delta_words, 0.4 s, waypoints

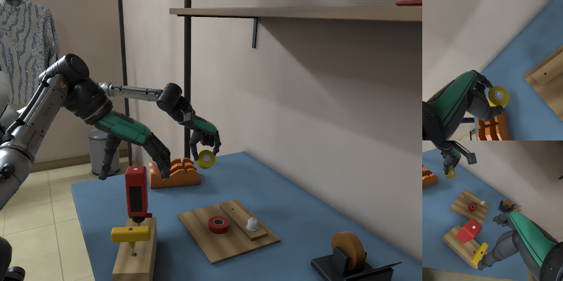R -146 296 595, 0 100 0, 95 0 30, 96, tips 15 -12 123, 21 106 124, 4 106 125, -13 107 122, -28 104 102. L -7 404 938, 0 99 11, -91 5 -41, 28, tips 18 -18 124, 14 -77 125, 6 -45 63, -10 -43 56, -22 -42 51. Camera 542, 1 36 93, 100 -3 0

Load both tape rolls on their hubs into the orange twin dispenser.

R right 0 L left 43 down 1 away 60 tipaway 22 cw 7 tipleft 13 close 15t503458484i508545482r500500500l500500500
